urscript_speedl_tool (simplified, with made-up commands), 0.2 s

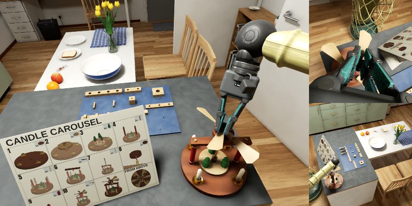R 176 416 345, -26 87 -42, -86 -1 50, 11. Base. Camera 698, -2 69 73, 100 4 0

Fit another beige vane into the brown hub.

speedl(in_tool([-0.017, -0.009, 0.040, 0.00, 0.00, 0.00]), a=5)
rq_move(235)
set_base([0.000, 0.000, 0.00])
